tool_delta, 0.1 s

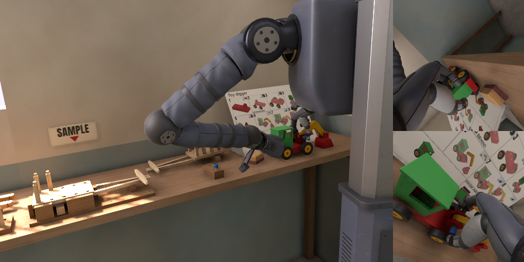R 425 366 1288, 16 98 7, -40 0 92, 54, tips 15 11 125, 24 80 125, 6 80 126, -10 40 66, -21 39 60. L 243 367 1127, 0 25 97, -92 -39 10, 17, tips 15 -24 125, 15 -70 125, 7 -44 74, -10 -40 66, -22 -39 59. Base. Camera 443, -2 24 97, 100 7 0

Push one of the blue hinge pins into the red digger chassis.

R499504500501499501483t500511500i500502500m500503500r500500500l500500500 L500500500500500500499t500499500i500500500m500500500r500500500l500500499 B500500500
